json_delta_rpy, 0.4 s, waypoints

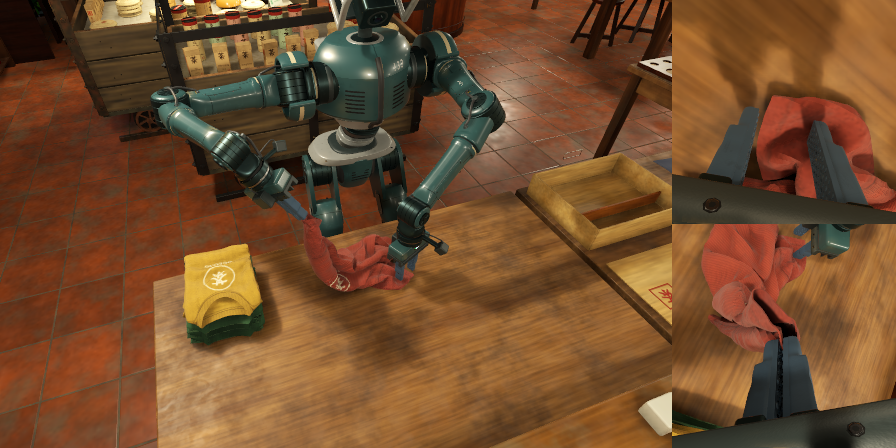R 431 -306 1063, 18 57 -80, 64 55 53, 2. L 481 -46 823, 0 0 -100, 43 -90 0, 39. Base. Camera 1132 -439 1691, -70 22 -68, 31 95 -2

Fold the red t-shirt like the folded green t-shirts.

{"right": {"position": {"x": -0.3, "y": 0.0, "z": -0.7}, "rotation": {"roll": 0.0, "pitch": 0.1, "yaw": 0.0}, "grip": 0.00}, "left": {"position": {"x": 0.5, "y": -0.5, "z": -7.8}, "rotation": {"roll": 0.0, "pitch": -0.1, "yaw": -0.1}}}
